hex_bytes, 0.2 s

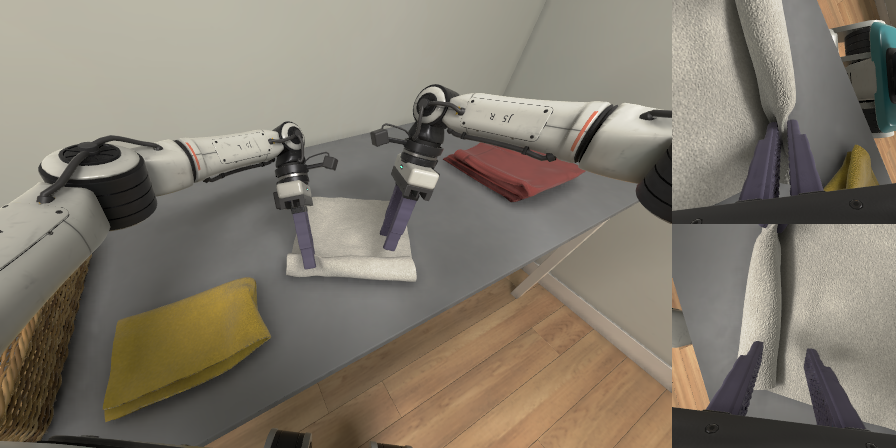R 113 394 344, -22 93 -30, 3 31 95, 47. L -56 426 302, 19 73 -66, -2 -67 -74, 9. Base. Head 6 46. Camera 1234, 0 72 70, 100 0 0

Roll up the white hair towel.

800800800800800800A1E80186F8007F38007FE9D8800800800800800
